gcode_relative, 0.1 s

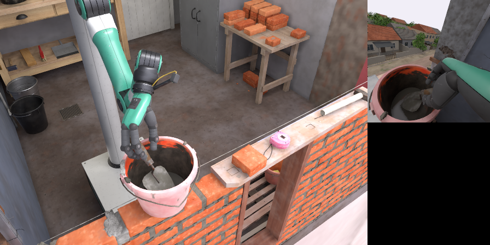R 717 -110 247, 37 -1 -93, 38 -91 17, 35, tips 22 30 153, 30 84 155, 6 86 154. Camera 1339 -341 910, -65 38 -65, 53 85 -3

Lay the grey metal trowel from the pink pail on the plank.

G91 G1 X4.1 Y-0.9 Z-9.5 A0.0 B0.0 C0.0 S33.2
M100 (thumb) -1.0 -2.8 -1.0
M100 (middle) 0.0 3.8 -1.0
